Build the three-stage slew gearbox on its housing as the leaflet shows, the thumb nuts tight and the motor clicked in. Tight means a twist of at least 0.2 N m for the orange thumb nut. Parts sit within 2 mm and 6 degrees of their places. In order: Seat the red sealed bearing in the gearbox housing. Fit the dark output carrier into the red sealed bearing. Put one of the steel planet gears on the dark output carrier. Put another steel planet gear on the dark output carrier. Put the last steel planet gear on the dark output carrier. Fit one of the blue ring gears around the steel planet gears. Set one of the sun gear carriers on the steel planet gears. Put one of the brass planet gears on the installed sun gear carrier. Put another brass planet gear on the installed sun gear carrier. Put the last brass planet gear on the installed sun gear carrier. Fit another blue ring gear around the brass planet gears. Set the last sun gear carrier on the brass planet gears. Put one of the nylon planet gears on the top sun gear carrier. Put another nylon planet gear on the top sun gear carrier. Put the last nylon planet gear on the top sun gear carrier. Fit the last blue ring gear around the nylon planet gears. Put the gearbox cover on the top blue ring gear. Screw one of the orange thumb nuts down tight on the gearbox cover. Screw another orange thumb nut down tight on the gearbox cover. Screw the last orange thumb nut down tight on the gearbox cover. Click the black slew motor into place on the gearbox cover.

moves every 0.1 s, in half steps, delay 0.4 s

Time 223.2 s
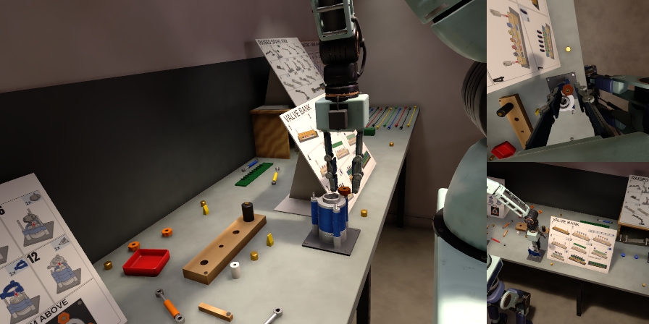C518 R544571413500600498593500462032e521441354

R499500498500392500500
R500500500500394500500
R500500500498392501500
R500500500498394501500
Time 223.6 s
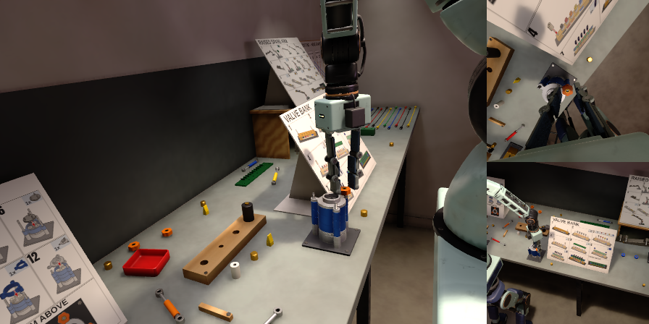C518 R544571413499600498591501542032e531437356

R498500501501394502500
R500500500501392502500
R502500499498394501500e519496504
R499500498498394501500
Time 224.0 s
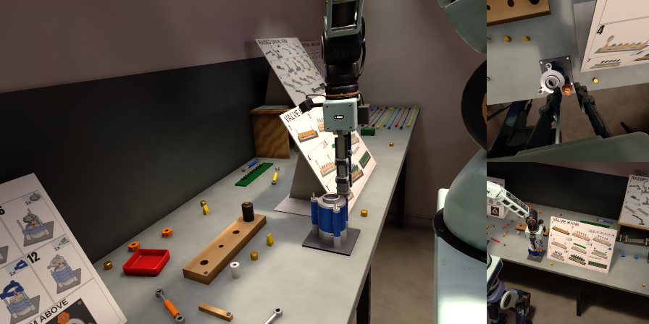C518 R544571413500600498533502594032e538435356

R499500498499400503500
R500500500501436502500
R500500500500476500500
hold
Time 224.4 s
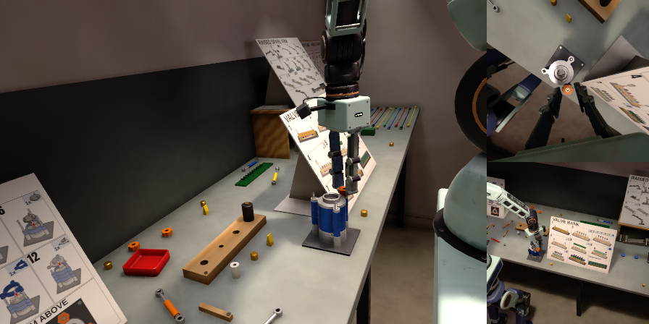C518 R544571413500600498455501589032e543434357

R500500500
R501500502500502500477
hold
R500500500
